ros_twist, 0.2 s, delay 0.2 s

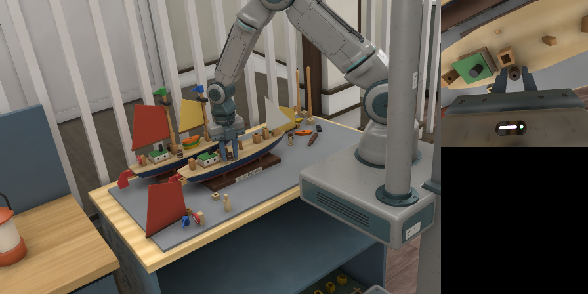R 487 223 96, 2 -1 -100, -27 -96 0, 29. Base. Camera -566 868 703, 78 -46 -42, -55 -82 -13

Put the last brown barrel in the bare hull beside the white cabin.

twist: {linear: {x: 0.000, y: 0.000, z: 0.055}, angular: {x: 0.00, y: 0.00, z: 0.00}}
gripper: {position: 0.029}
cmd_vel: {linear: {x: 0.000, y: 0.000}, angular: {z: 0.00}}
